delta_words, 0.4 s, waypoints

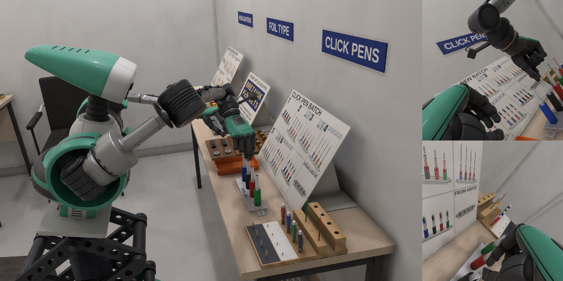R 78 512 1040, 5 100 -8, 40 -9 -91, 0, tips 15 36 125, 16 56 126, 6 44 70, -10 41 62, -21 40 56. L 7 507 1245, 51 74 -44, -63 67 39, 8, tips 15 -35 125, 21 -58 125, 4 -59 126, -12 -59 122, -28 -61 110. Base. Camera 1446, -3 40 92, 100 8 0

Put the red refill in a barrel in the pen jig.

R right 13 up 22 near 30 cw 1 open 18t500488500i499513500m500500504r500500503l500499503 L right 0t500500500i500501501m500500500r500500500l500500500 B500500500
